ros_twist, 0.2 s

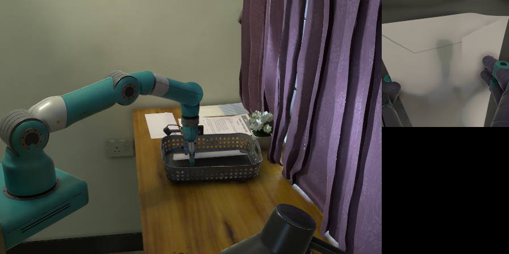R 585 -140 17, 0 -1 -100, 73 68 -1, 82, tips 0 -49 122, 10 48 123, -10 48 123. Camera -574 -1006 755, 74 55 -40, 60 -80 0

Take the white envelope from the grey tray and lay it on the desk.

twist: {linear: {x: 0.007, y: 0.005, z: 0.001}, angular: {x: 0.00, y: 0.00, z: 0.00}}
gripper: {position: 0.075}
thumb: {thumb_x: 0.000, thumb_y: 0.000, thumb_z: 0.000}
index: {index_x: 0.000, index_y: -0.015, index_z: -0.001}
middle: {middle_x: 0.000, middle_y: -0.019, middle_z: -0.001}
